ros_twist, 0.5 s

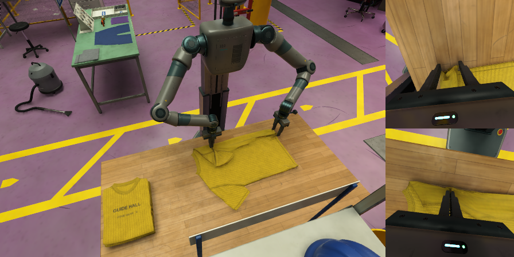R 372 -194 28, 1 0 -100, -1 100 0, 3. L 388 327 14, 0 0 -100, 100 1 0, 57. Base. Camera 1207 -523 1248, -64 15 -75, 28 96 -4

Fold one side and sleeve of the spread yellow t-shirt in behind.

right_twist: {linear: {x: -0.034, y: -0.001, z: -0.006}, angular: {x: 0.00, y: 0.00, z: 0.00}}
right_gripper: {position: 0.006}
left_twist: {linear: {x: 0.000, y: 0.000, z: 0.000}, angular: {x: 0.00, y: 0.00, z: 0.00}}
left_gripper: {position: 0.057}
cmd_vel: {linear: {x: 0.000, y: 0.000}, angular: {z: 0.000}}
